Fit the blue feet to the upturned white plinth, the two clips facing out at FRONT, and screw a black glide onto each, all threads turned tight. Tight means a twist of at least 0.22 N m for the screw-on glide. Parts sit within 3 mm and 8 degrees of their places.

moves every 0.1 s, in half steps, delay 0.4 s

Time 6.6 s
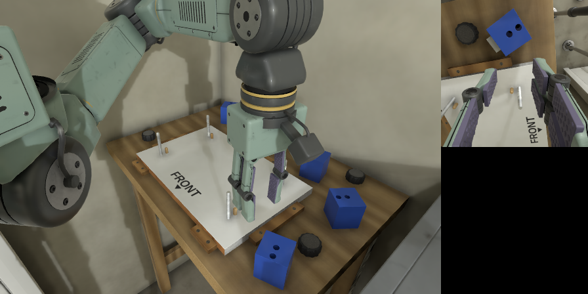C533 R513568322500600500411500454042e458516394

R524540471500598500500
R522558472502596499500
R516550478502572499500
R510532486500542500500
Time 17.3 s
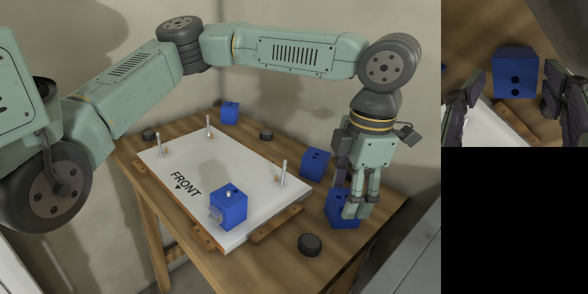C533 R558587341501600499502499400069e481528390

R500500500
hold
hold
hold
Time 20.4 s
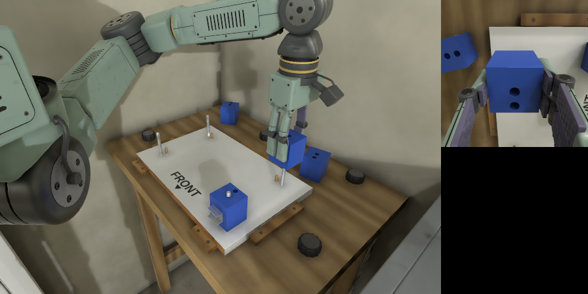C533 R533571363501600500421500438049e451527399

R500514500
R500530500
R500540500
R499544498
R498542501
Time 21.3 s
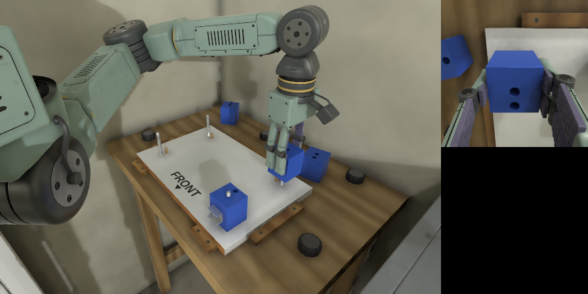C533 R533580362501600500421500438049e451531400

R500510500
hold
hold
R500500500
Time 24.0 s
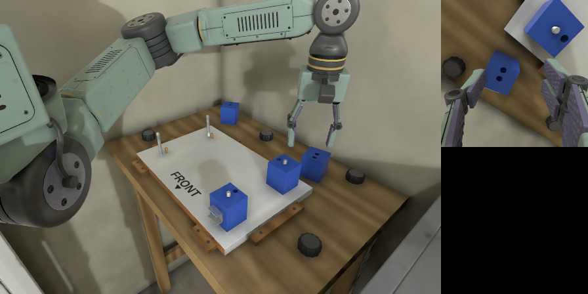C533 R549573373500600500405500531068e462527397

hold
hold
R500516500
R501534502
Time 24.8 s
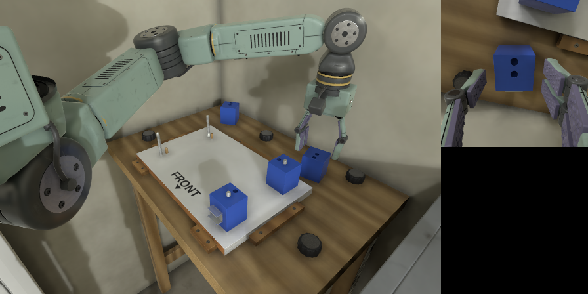C533 R555583377500600500421500561068e467533397

R500512500
hold
hold
hold
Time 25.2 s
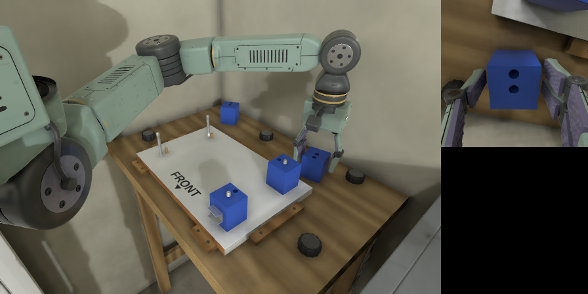C533 R555591377500600500421500561068e467537398

hold
hold
hold
R500500500500500500490
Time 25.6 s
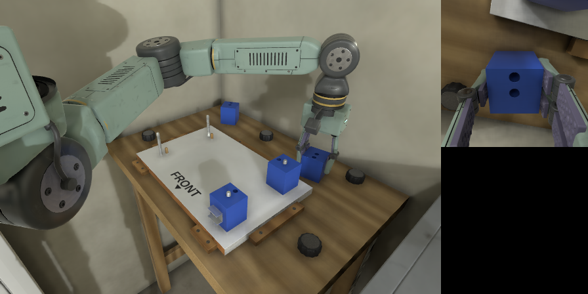C533 R555592377500600500421500562050e467538398

hold
hold
hold
hold
R500490500
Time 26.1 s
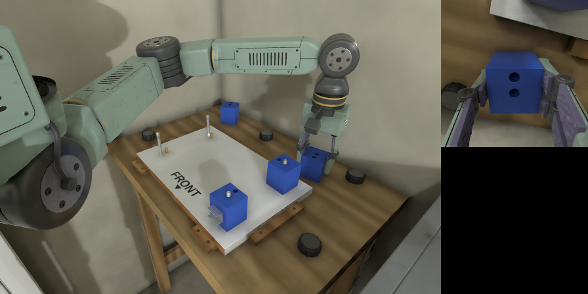C533 R555592377500600500421500562049e467538398

R498478501500498500500
R490452501500490500500
R474428504500476500500
R440414511500448500500
R406418516498420501500
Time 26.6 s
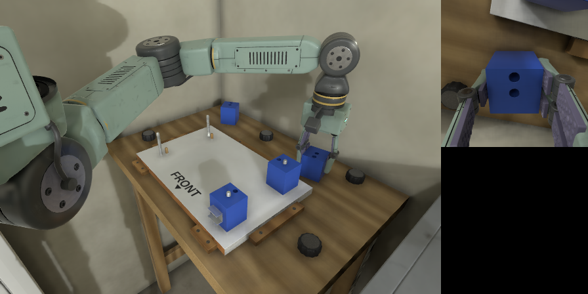C533 R554591377500600500421500562049e467538398

R387436520498404501500
R378458521498394501500
R375480522498392501500
R375494522499392503500
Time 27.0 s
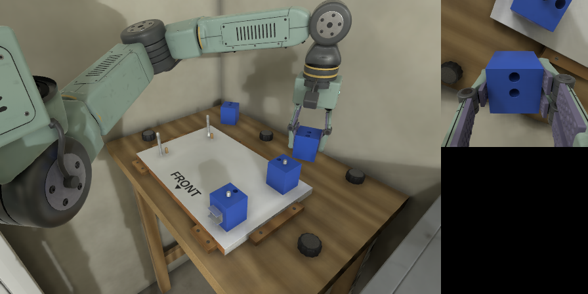C533 R545576379501600500407500537049e461530398

R374500520499392503500
R374500520499390503500
R377500522498392501500
R373500523498390501500
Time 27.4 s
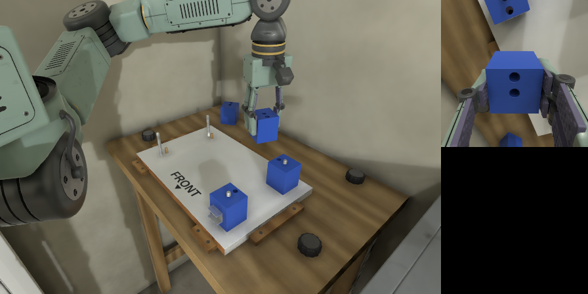C533 R520568383501600500407501462049e434522398

R377500522498394501500e383508437
R378500521499394503500e392516434
R383502522499398503500
R394500518499408503500
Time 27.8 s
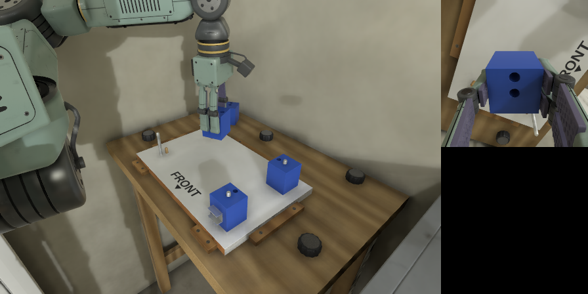C533 R493568388501600500465501406049e406516389

R424500512501434502500
R456500508500462500500
R500498500500500500500
hold
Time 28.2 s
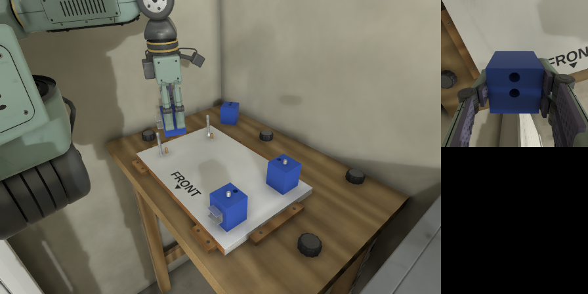C533 R467568392501600500539500408049e382517373

R500500500
hold
hold
hold
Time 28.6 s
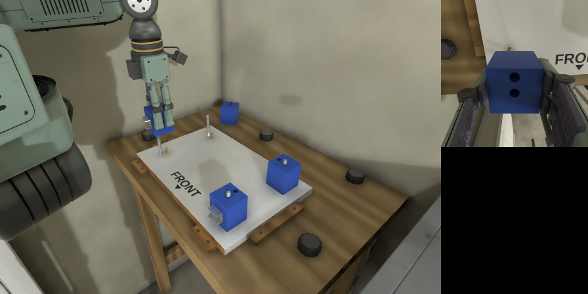C533 R461568393500600500555500417049e375515366

B498497494
B493490480
B487480463
B482472449
B479468441
B480470444
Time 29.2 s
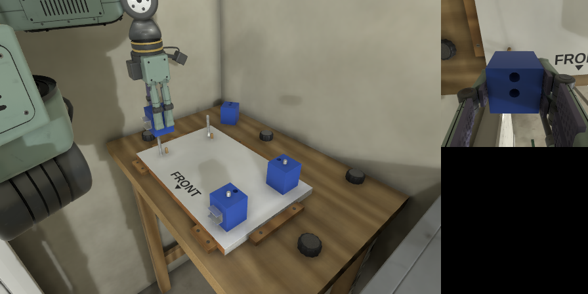C533 R462568392501600500555499416049e376516366

B484475453
B489483467
B495493485
hold
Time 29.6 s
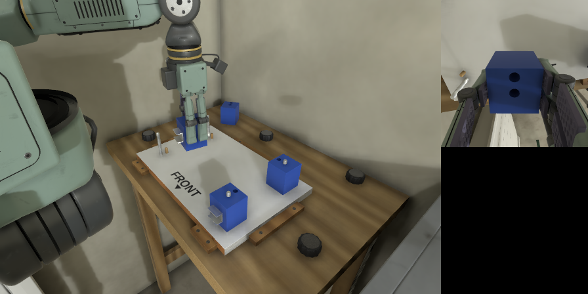C533 R487568374500600500543500410049e398516359

hold
hold
hold
hold
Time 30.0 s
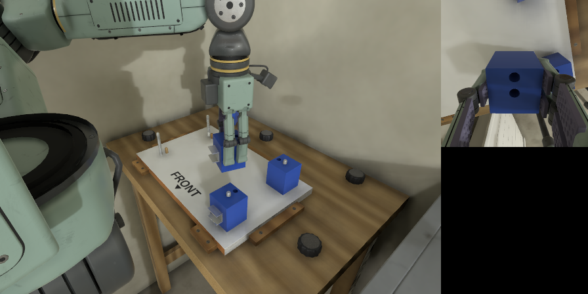C533 R503568357500600500533500406049e413515352

hold
R491498508500498500500
R477496517500496500500
R451498538500490500500
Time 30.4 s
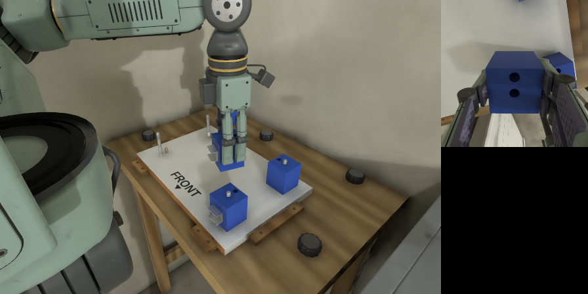C533 R502568358500600500533500406049e412516353

R429498559500484500500
R411500573500480500500
R406500576501480502500
R404498577501480502500
R407498578501480502500
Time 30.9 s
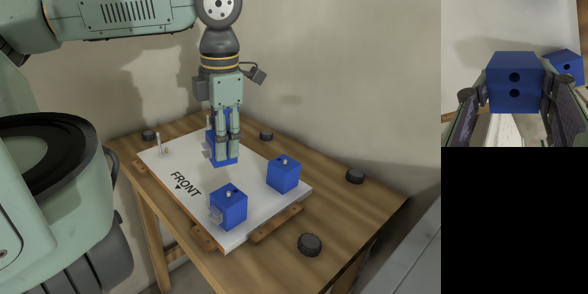C533 R497568362500600500537500407049e408517350

R408500575501480502500
R415500568501480502500
R440498547501486502500
R469498526501494502500
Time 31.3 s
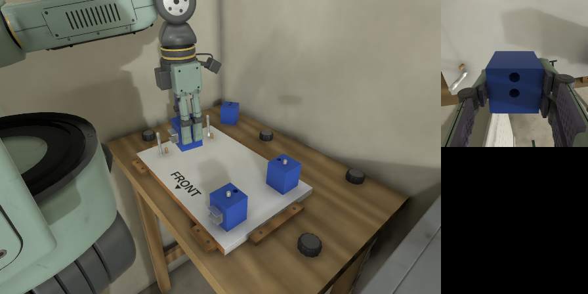C533 R478568378501600499550499413049e396522341

R489502512
R498504504
hold
hold
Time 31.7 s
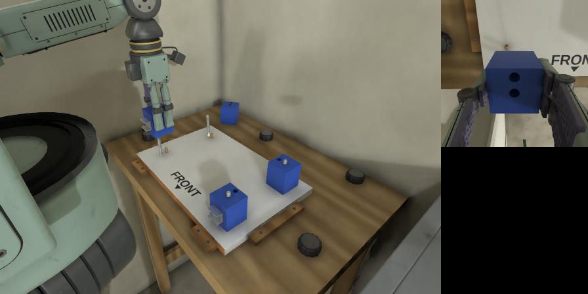C533 R460568392501600499561499421049e392525336

hold
R500502500
R500506500
R500508500
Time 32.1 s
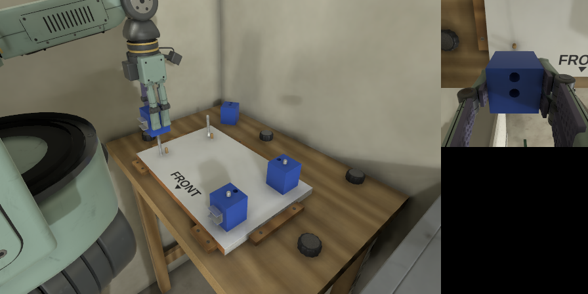C533 R459569393500600500562500421049e391525336

R502508499
R502510499
R500510500
hold
hold
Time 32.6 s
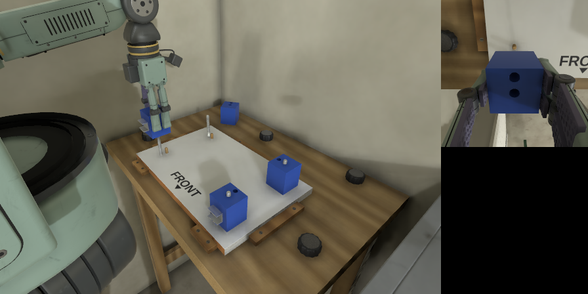C533 R459570394500600500562500421049e391525336

hold
hold
R500514500
R500532500
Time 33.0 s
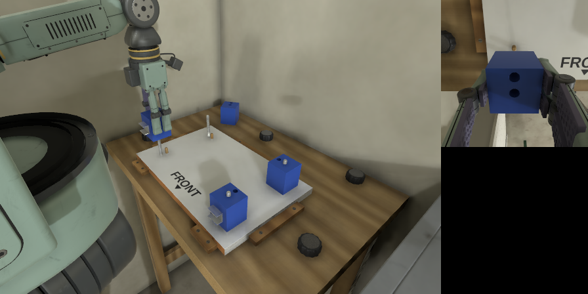C533 R459572393500600500562500421049e391526336

R500542500
R500544500
R500540500502500499500
R500536500
R500526500
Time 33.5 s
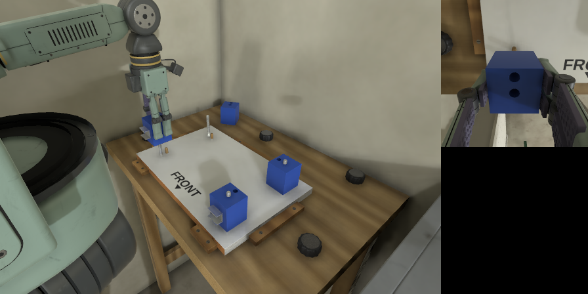C533 R459575393500600500562500421049e391528336

R500520500
R500512500
R500508500
hold
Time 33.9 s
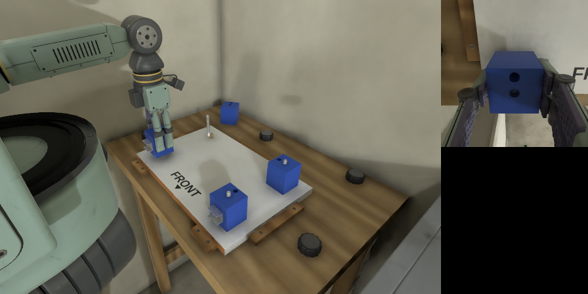C533 R459585394500600500562500421049e389532336

hold
R500500500
hold
hold
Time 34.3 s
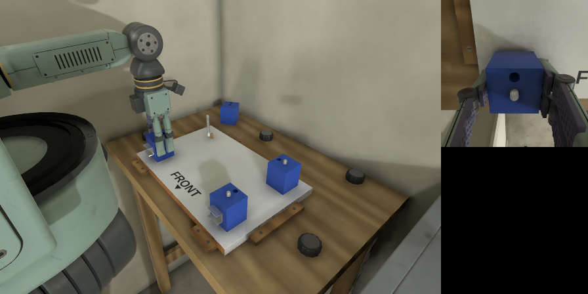C533 R459587394500600500562500421049e389534336

hold
R500500500500500500510
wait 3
R500498500500500500509
R500492500
R500478500
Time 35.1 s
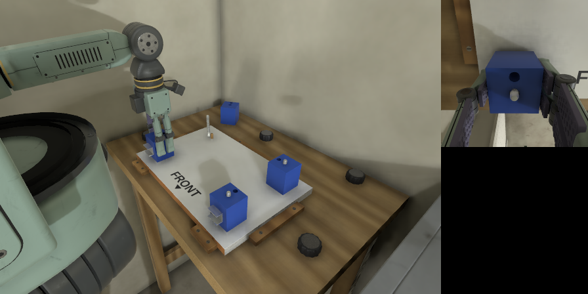C533 R459587394500600500562500421053e389534336

R500452500500498500500
R505434508500490500500
R522436527500472500500
R542452547500448500500
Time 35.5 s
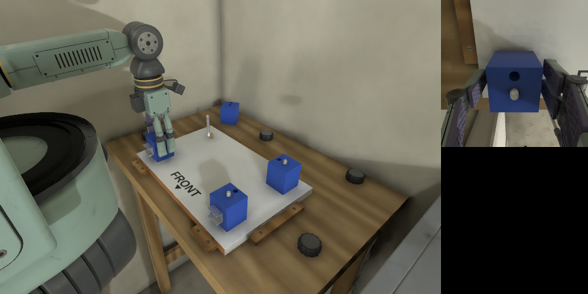C533 R459587394500600500562500421068e389533336

R560474569500424500500
R571492585500406500500
R578498593500398500500
R580500593500394500500
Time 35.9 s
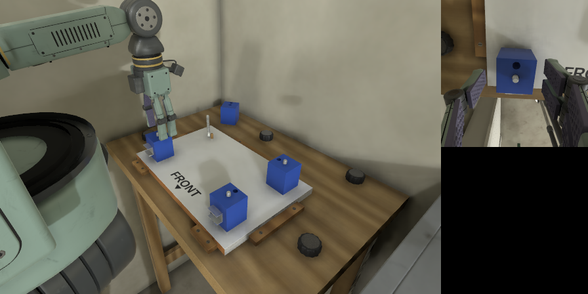C533 R461575396500600500569500428068e392527338

R579500595503396501500
R579502595503396501500
R579506595503396501500
R578516593503396501500
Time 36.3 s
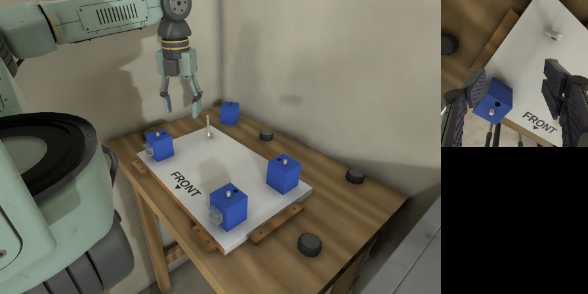C533 R475571413500600499599500484068e409520352

R573534586503404501500
R563546574503418501500
R540540548503448501500
R519526526504472500500
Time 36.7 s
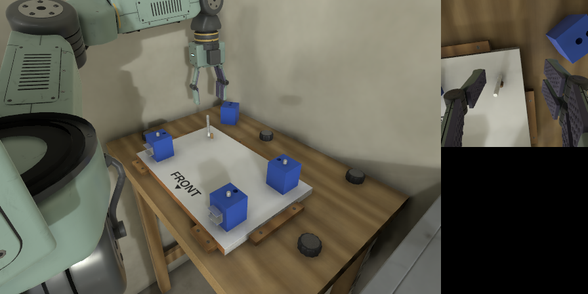C533 R492571433500600499581501558068e434518365

hold
R499506503
R501502502500500500500
hold
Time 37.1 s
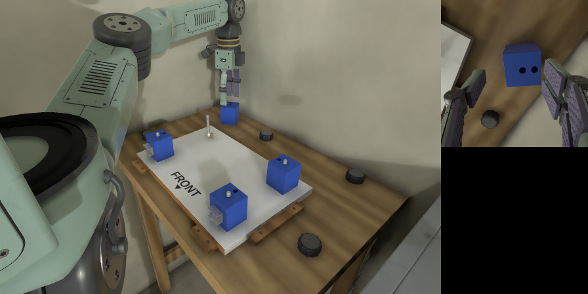C533 R505579448500600499536501593068e458526372

hold
R498516501500498500500
R497534502
R498546501
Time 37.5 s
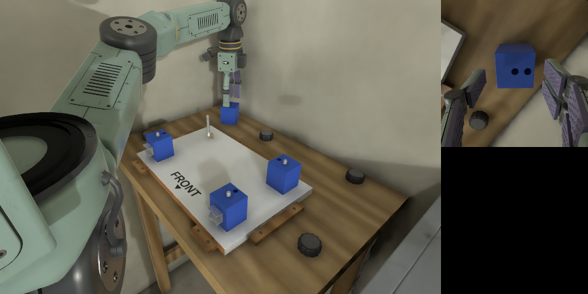C533 R506580449500600500531500595068e459526372

R500544500
R500536500
R500524500500500500474
R500512500
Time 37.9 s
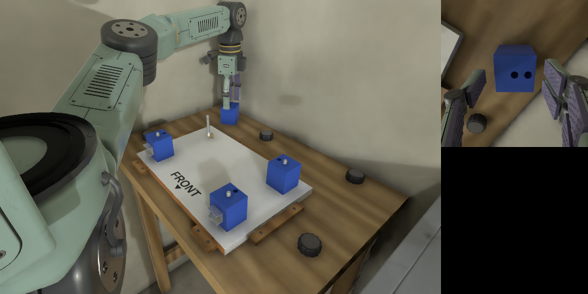C533 R506584450500600500530500595068e458528373

hold
hold
hold
hold
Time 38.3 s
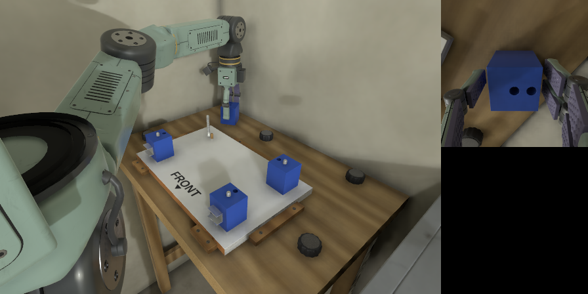C533 R506592450500600500530500595068e457531373

hold
hold
R500500500500500500490
hold
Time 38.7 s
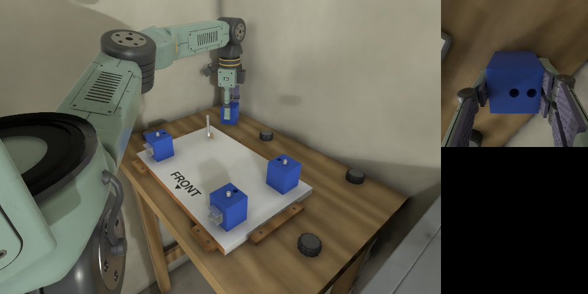C533 R506592450500600500530500595050e457532373

hold
hold
hold
R497490495500510500500
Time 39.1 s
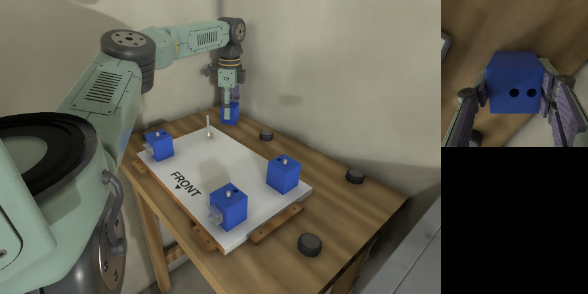C533 R506592450500600500530500595050e457532373

R494478487500526500500
R485450472500556500500
R477424456500584500500
R471410447500602500500
R472414444498608501500
R471438443498610501500
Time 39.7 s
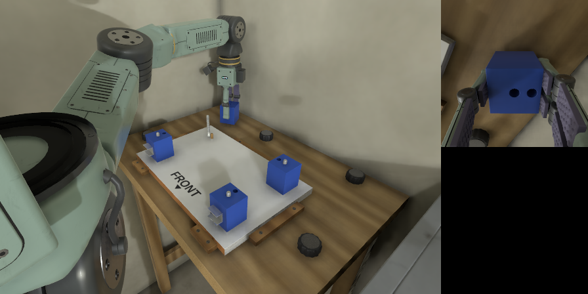C533 R505591449500600500535500593050e455530373

R470460441498612501500
R469482444497610499500
R472494444497610499500
R472500444498608501500e444518483
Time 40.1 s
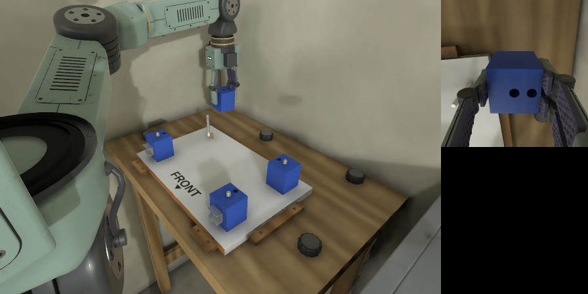C533 R500573438500600501589499546050e442520368

R474500448498598501500
R482500464498570501500
R490500480498540501500
R495502492497518499500
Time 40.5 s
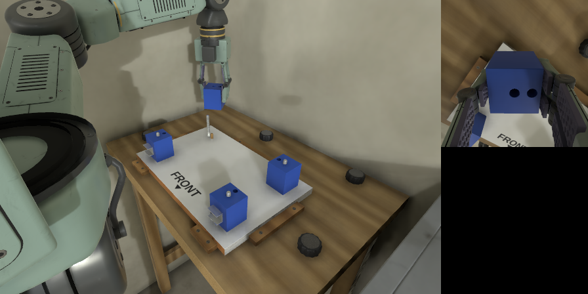C533 R494568427500600501597500476050e429518363

R499504498
R500504500500500500500
hold
hold
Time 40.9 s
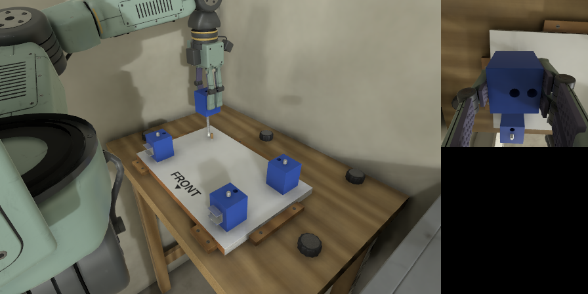C533 R489568418500600501563501422050e421521360

R500498500
hold
R500502500
R500506500500498500500
